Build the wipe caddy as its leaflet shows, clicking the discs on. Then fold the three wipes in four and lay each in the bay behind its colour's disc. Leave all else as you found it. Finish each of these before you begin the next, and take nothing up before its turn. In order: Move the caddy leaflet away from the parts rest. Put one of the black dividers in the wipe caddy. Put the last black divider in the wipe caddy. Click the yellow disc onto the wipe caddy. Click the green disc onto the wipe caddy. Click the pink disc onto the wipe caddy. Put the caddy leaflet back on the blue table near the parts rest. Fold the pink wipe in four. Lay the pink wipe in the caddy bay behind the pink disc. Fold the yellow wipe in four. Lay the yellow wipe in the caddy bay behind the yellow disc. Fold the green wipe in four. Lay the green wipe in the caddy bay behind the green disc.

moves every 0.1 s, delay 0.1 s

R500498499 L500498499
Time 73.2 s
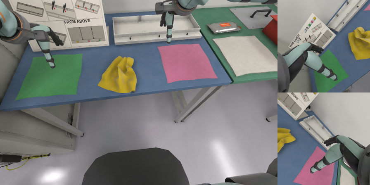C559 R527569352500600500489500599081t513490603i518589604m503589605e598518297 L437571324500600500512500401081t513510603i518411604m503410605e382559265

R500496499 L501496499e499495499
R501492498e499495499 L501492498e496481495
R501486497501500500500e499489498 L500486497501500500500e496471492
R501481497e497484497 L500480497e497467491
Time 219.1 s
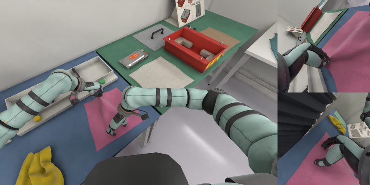C554 R481643295500600500420500440046t512510604i520569605m506568605e569592303 L451633335502600501423502436000t514464603i520454605m505456604e392593260

hold
hold
R501500499
hold
R501501500
R501502500
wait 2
Rt501501500
R501503499
hold
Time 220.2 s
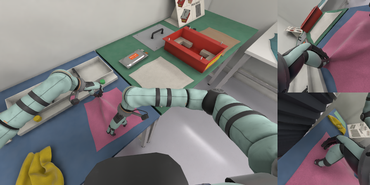C554 R480643295499600500420499440046t512509604i520568605m505569605e569592303 L451633335502600501423502436000t514464603i520454605m505456604e392593261

Rm499501500
Rt501501501
hold
R501502500t501502501m500501501
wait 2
Rt500504500i500495500m500496500
Rt500510499i500490500m500490500
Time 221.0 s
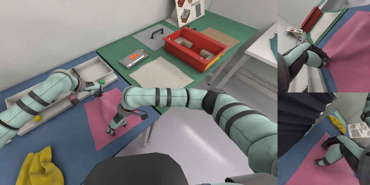C554 R480642295500600500420500440046t513510605i520569605m505569605e569592303 L451633335502600501423502436000t514464603i520454605m505456604e392593261

Ri500488500m500488500
Rt500511500i500488500m500499500
Rt500511500i500488500m500501499
Rt500510500i500495500
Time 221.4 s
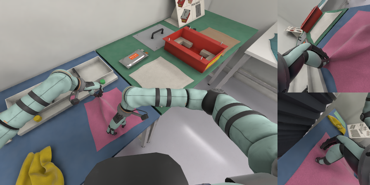C554 R480642295499600500420499440031t513518605i520557606m505567606e570592303 L451633335502600501423502436000t514464603i520454605m505456604e392593261

Rt500512500i499498500
Rt501508497i499492497m500493499
R502502499t502519493i498484496m500486498
Rt503528487i497479493m499481495
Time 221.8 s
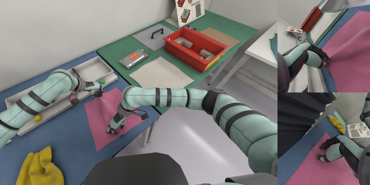C554 R481643295500600500420500440016t513528604i520551605m505562604e569592303 L451633335501600501423502436000t514464603i520454605m505456604e391593261

R501501499t503524489
R502501500t502516492i498487495m500492497
R501502499t502516492
R501503499i497486495m500495499
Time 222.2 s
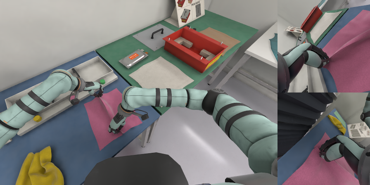C554 R480643295499600500420499440000t514537601i521547604m505552602e569592303 L451633335502600501423502436000t514464603i520454605m505456604e392593261

Rt502517492i496486495m500494499
R502502499500500500500
R502503499t503518491i496485494m500493497
Ri495485494m499493497
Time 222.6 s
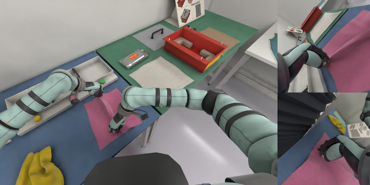C554 R480643295499600499420499440000t513537601i523545605m505551603e570592303 L451633335502600501423502436000t514464603i520454605m505456604e392593261

Rt502516493i495487495m499494498
Rt503513495i495489496
Rt504511496i497490496m500496499
Rt504509497i497490497m500497499
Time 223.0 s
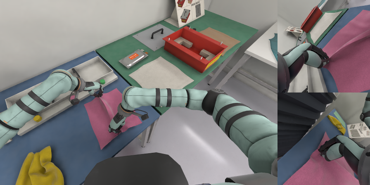C554 R480643295499600499420499440000t511539601i520544605m505551603e569592303 L451633335502600501423502436000t514464603i520454605m505456604e392593261

Rt503506498i497492497m500498499
Rt503507497i497491497m500497499
R501502500t504508497
Rt504509497
R501500501
R501498501i498491496m500497499
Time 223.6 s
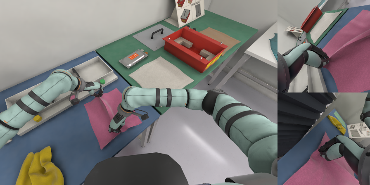C554 R480642295499600499420499440000t510538602i520544606m505550603e569592303 L451633335501600501423502436000t514464603i520454605m505456604e391593261

R501494500i498490496
R501488499m500496499
R501481499
R501479499
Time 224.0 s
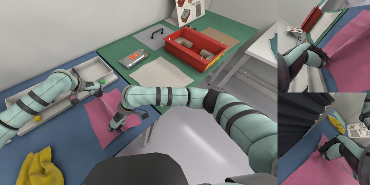C554 R481638295499600500420499440000t510539602i521542605m505550604e570589304 L451633335502600501423502436000t514464603i520454605m505456604e392593260

R501484499t504509496
R501490499
hold
hold
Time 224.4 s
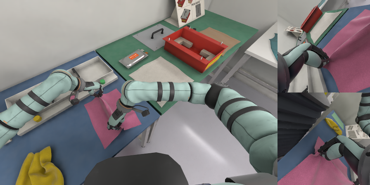C554 R481633295499600500420499440000t510539602i521542605m505550604e570587306 L451633335502600501423502436000t514464603i520454605m505456604e392593260

hold
hold
R500484498500499500500 L498484496
R499468497500497500500 L495469493500499501500
R498456496500496500500 L493458491499498501500
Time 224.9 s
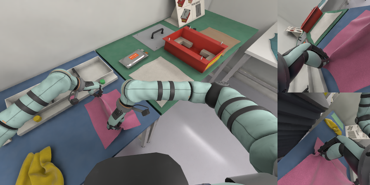C554 R480629294499600500421499439000t510539602i521542605m505550604e570583308 L450628334501600501423502436000t514464603i520454605m505456604e389590260

R498452496500496500500 L493452491499498501500
R503465499500496499500 L498463495499499501500
R509483505500496500500 L505481501499499501500
R515502510498498502500 L512501507498499502500
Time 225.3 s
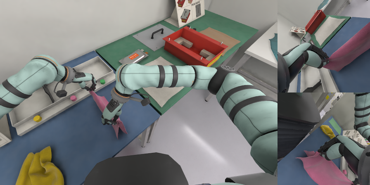C554 R482612295500600500425500434000t510539602i521542605m505550604e570573313 L449612332500600500425500434000t514464603i520454605m505456604e385581263

R519517514497500503500 L518516512497500503500
R521521516496500505500 L521520516496500505500e525512523
R521521516494500507500 L522519517495500507500
R521520517494500507500 L522519516494500507500
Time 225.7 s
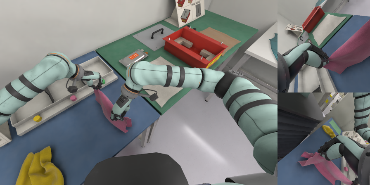C554 R488619301494600494425491434000t510539602i521542605m505550604e579581307 L456619338494600494426492434000t514464603i520454605m505456604e395584273

R521520517494500507500 L521519516494500507500
R521519516495500506500 L520519517495500507500
R521519516495500506500 L521518517495500507500
R520518517495500506500 L521517516496500506500
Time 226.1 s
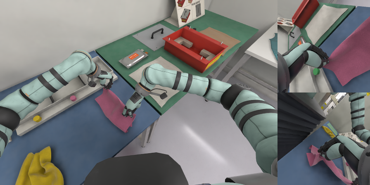C554 R497628308483597485427478435000t510539602i521542605m505550604e586588301 L464628345483597484427477436000t514464603i520454605m505456604e408585284

R520517516495500505500 L520517516496500506500
R519516515496500504500 L519516515497500505500
R518515515497500504500 L518514515497500505500
R516513513497500504500 L516512513498500504500
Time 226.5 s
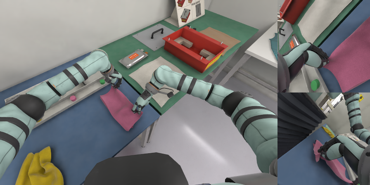C554 R506637316474594477430466438000t510539602i521542605m505550604e587591298 L473637353474594476430465438000t514464603i520454605m505456604e424584291

R512509510498500503500 L513509510499500503500
R506505504 L507504505
R502501500 L502500500500500500500
hold
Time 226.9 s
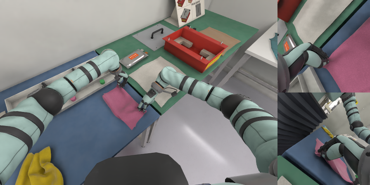C554 R509640319472592475431462438000t510539602i521541605m505550604e586593297 L477640356471592475431462439000t514464603i520454605m505456604e432582294

R499498499
hold
hold
R499499499 L499499499
R498498499 L498498498
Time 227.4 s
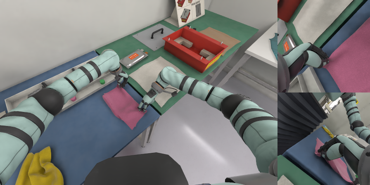C554 R510640319472593475431462438000t510539602i521541605m505550604e586593297 L477640356472593475431462439000t514464603i520454605m505456604e432583294

hold
hold
hold
hold
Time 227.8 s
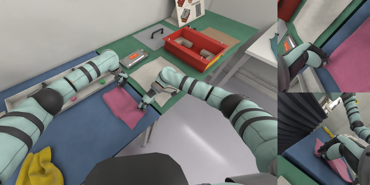C554 R509640320472593475431463438000t510539602i521541605m505550604e586592298 L477640356472593475431462439000t514464603i520454605m505456604e431583294

Rt503501499i498500499m501500499 Lt500497498i500501499m500499499
Rt502486502i500513501m501509501 Lt499511501i501489500m500487501
Rt502475503i500522501m501515502 Lt499521502i500482500m500480501
Rt503473503i500522500m500514501 Lt499523502
Rt501482501 Lt499515501i500488500m500488500
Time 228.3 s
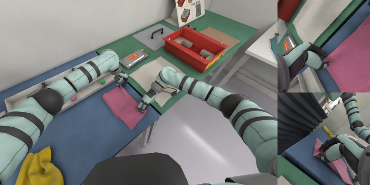C554 R509640319472593475431463438033t512517605i520562606m506564605e586592298 L477640356472593475431462439032t513483605i520438605m505438605e432583294

Rt501493500m500503500
Rt500497500
Lt500501500
Rt500498500
Rt500497500
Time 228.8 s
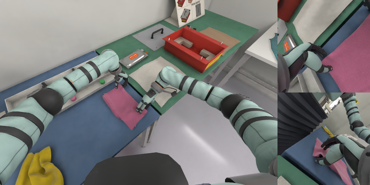C554 R509640320472593475431463438039t513514604i520566605m506566605e586592298 L477640356472593475431462439040t512487604i520434605m505435605e432583294

L500499500
R501499500 L501498500
R504498502 L504497502
R506496504 L506495503
R506494505t500497501 L506493504
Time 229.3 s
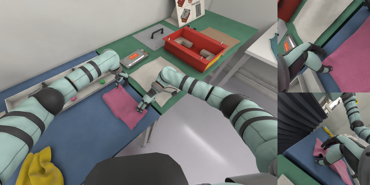C554 R511640320472593475431463438040t513513604i520566605m506566605e586592298 L478640357472593475431462439040t512487604i520434605m505435605e434582295

R506493505t500500501 L506493504
R504494503t500501500 L504495502
R501497500
hold
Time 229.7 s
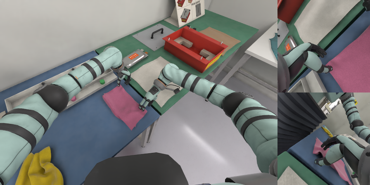C554 R512638322472593475431463438041t513512605i520566605m506566605e587591298 L480638359472592475431462439040t512487604i520434605m505435605e437580295

Rt500501500
R500496499t500499500i500502500m500502500 L499496499t500502500i500498500m500498500
R500486499 L500487499
R498476499500501500500 L499476498501499500500
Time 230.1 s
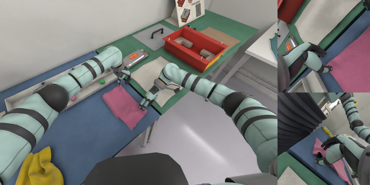C554 R512634322472593475431463438043t513512605i520567605m506567605e588590299 L480634359472593475431462439043t512488605i520433605m505433605e436579296

R491473502500508498500t500499500 L492470495503495499500
R483476507499515496500 L485468490505491497500
R475484511499522494500 L474473485508484494500
R470492514500527492500 L465478480511478492500
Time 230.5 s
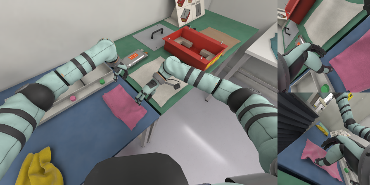C554 R504626327474595482414468459043t513511605i520568605m506568605e589586300 L472622355482596481442474423044t512489604i520433605m505433605e420579292

R468496515500530492500 L462480477513476492500
R468496516500530493500 L461481476512476492500
R469497516500530492500 L461484473510476493500
R468497515500530492500 L460487471509477495500
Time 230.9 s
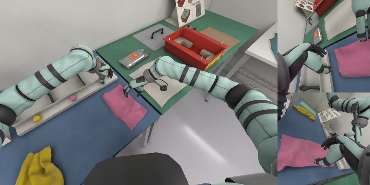C554 R492626334479597490402479497043t513511605i520568605m506568605e586583304 L458616346496600494469493405044t512489604i520433605m505433605e397581278

R468497515501530492500 L459490469506479497500
R468496516501530492500 L459493467502481499500
R468496516501530493500 L461496466500482500500e473494466
R468496516501530493500 L462497466500483500500
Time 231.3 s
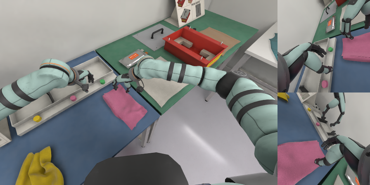C554 R478625341489599497409491540043t513511605i520568605m506568605e574576310 L441613332500600500498500400044t512489604i520433605m505433605e383579261

R470496515501528493500 L465497468500485500500
R473497514501525493500 L469497472499487500500
R480498511501520494500 L477498479499490501500
R488498507501514496500 L485499486499493501500
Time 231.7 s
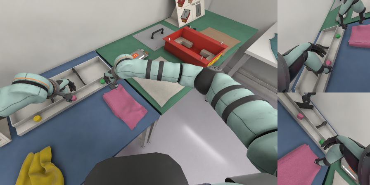C554 R466624348499600499431500572043t513511605i520568605m506568605e556574312 L427612319500600500518500402044t512489604i520433605m505433605e375573248

R496498503501507498500 L493498493
R500498500
hold
R501499499
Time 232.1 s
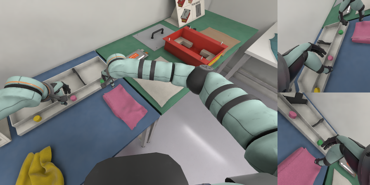C554 R465624348500600500434500575043t513511605i520568605m506568605e553574312 L425612318500600500520500402044t512489604i520433605m505433605e374572246

hold
hold
hold
R502499499
hold
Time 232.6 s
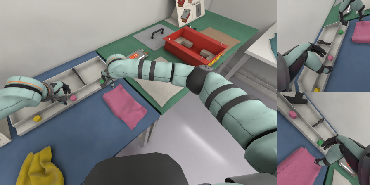C554 R465624348500600500434500575043t513511605i520568605m506568605e553574312 L425612318500600499520500402044t512489604i520433605m505433605e374572246

R502498499
hold
hold
R502512498
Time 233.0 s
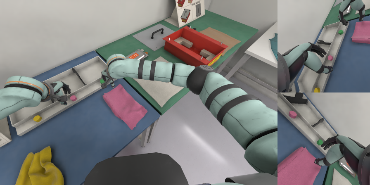C554 R465625348500600500434500575043t513511605i520568605m506568605e553574312 L425612318500600499520500402044t512489604i520433605m505433605e374572246

R503526497
R502531497
R502532498
R502526498
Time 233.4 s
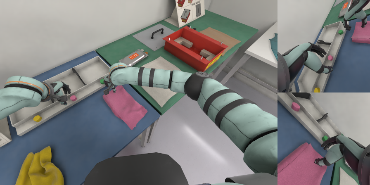C554 R466638348500600500434500575044t513511605i520568605m506568605e552581309 L425612318500600499520500402044t512489604i520433605m505433605e374572246

R502517499
R501508498
hold
R501500499
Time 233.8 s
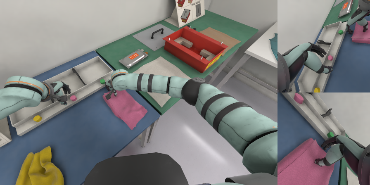C554 R466642348500600500434500575043t512512604i520568605m506568605e551584308 L425612318500600500520500402044t512489604i520433605m505433605e374572246

Rt501499500
hold
hold
R501501499
Rt502499500
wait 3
Rt502499501
hold
hold
R502501498t501505500i500494500m500494500
R503501497t501511500i500489500m500489500
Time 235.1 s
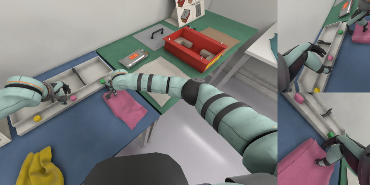C554 R466642348500600500433500575042t512512605i520567605m506567605e551584308 L425612318500600499520500402044t512489604i520433605m505433605e374572246

R503501497t501512500i500488500m500488500
R503501497t501511500i500488500m500488500
R503502497t501502500i500495500m500496500
R503502498t502513497i499494499m499494498
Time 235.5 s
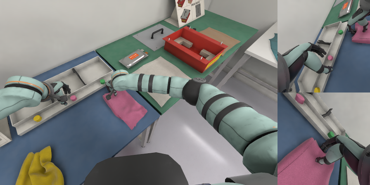C554 R467642347500600500434500575023t512518605i520554605m506554606e552584308 L425612318499600500520500402044t512489604i520433605m505433605e374572247

R503502498t503525492i498489496m499489495
R504502497t504532488i498486495m499485493
R504501496t503524490
R504501495i499490497m500491496
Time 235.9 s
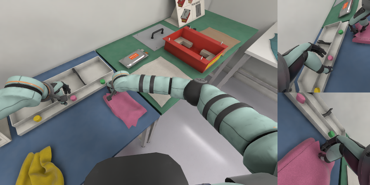C554 R468643346500600500434500575001t513534601i520548604m505547602e554585307 L425612318500600499520500402044t512489604i520433605m505433605e374572246

R504502495t502518492i498489496m500491496
R504502495m499490496
R504501495t502519491i497487496m499489496
R504501496t503520491
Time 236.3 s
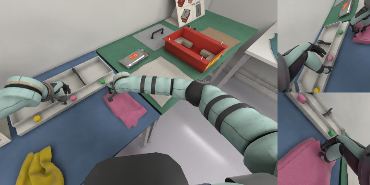C554 R469643345500600500434499575001t513534602i520548604m505546603e555585307 L425612318500600500520500402044t512489604i520433605m505433605e374572246

R503502497
R503502497t502519492
Rt502516494i499488496m498492497
Rt501512495i499490497m498493498
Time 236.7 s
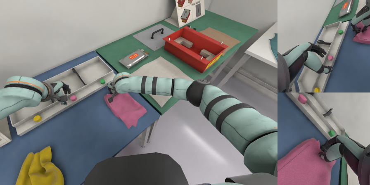C554 R469643344499600500434499575000t513534603i519548605m507545603e556585307 L425612318500600499520500402044t512489604i520433605m505433605e374572246

Rt501510496i499491497m498494498
Rt500507498i499493498m499495499
Rt500504499i500495499m500496499
Rt501508497i499493498m500494498
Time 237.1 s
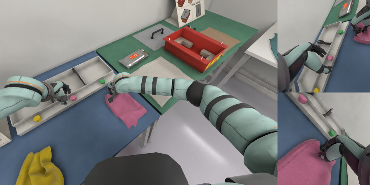C554 R469643344500600500434499575001t513533603i520547605m505545604e556585307 L425612318500600499520500402044t512489604i520433605m505433605e374572246

R503501498t501512496i498491497m500493497
Rt501513495
R502499498
R502496498m499492497
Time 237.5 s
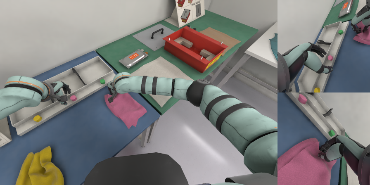C554 R469642344500600500434500575001t514532603i519546605m506545605e556585307 L425612318500600499520500402044t512489604i520433605m505433605e374572246

R502492499
R502486499i499492497
R501480499t501514495i499492497
R500480499
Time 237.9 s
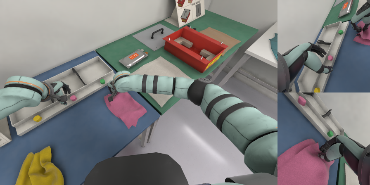C554 R469638344500600500434500575000t514532604i520545605m506544605e557583308 L425612318500600499520500402044t512489604i520433605m505433605e374572246

R501484499
R501490499i498492497m498492496
hold
hold
